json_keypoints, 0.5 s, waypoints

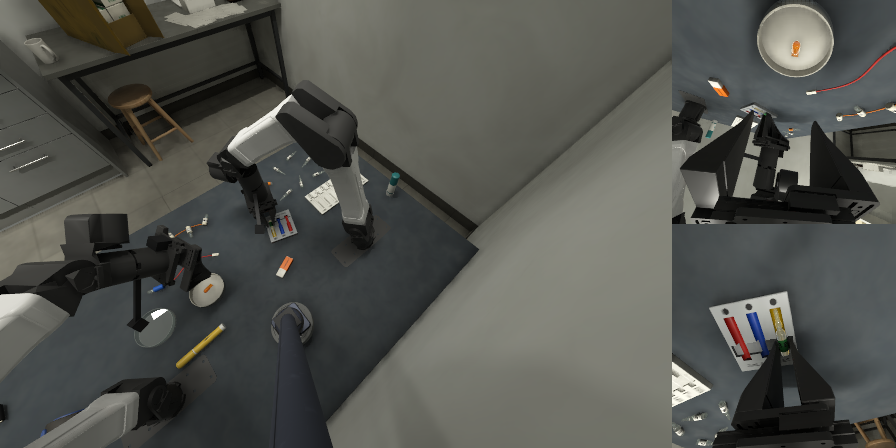R 284 -116 19, -3 1 -100, 31 95 0, 15. L 245 100 100, 17 -58 -80, 94 34 -5, 75. Camera -110 -43 628, 37 -32 -87, -66 -75 0
{"right": {"points": [287.0, -117.6, 139.3, 278.6, -133.0, 19.3, 289.5, -99.3, 19.4]}, "left": {"points": [225.0, 169.5, 196.0, 289.4, 116.6, 97.4, 200.3, 84.0, 102.6]}}

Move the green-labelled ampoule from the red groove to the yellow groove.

{"right": {"points": [287.1, -117.8, 145.2, 277.9, -133.7, 25.3, 288.7, -100.0, 25.2]}}
